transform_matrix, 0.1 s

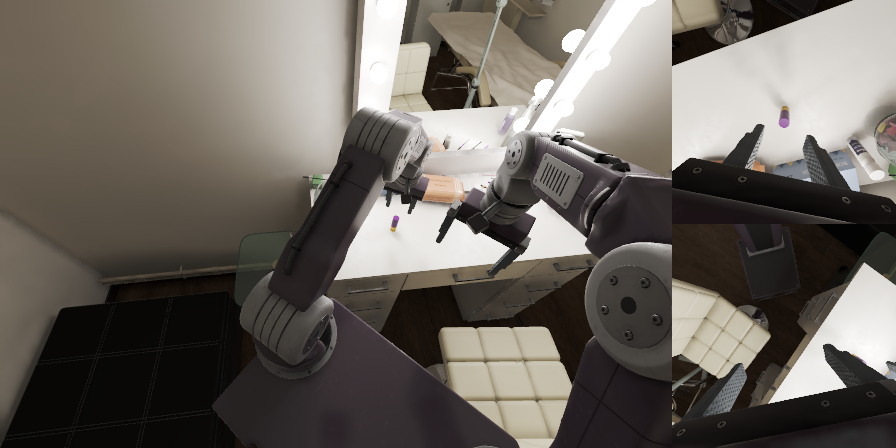R 407 18 317, 0 0 -100, 0 100 0, 110. L 553 241 154, 17 5 -98, -26 96 0, 56. Camera -1 46 850, 45 36 -82, 62 -78 0
right matrix: -1.000 -0.001 -0.002 0.407 -0.001 1.000 -0.002 0.018 0.002 -0.002 -1.000 0.317; gripper: 0.110
left matrix: -0.950 -0.263 0.169 0.553 -0.258 0.965 0.049 0.241 -0.176 0.003 -0.984 0.154; gripper: 0.056

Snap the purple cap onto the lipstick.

done
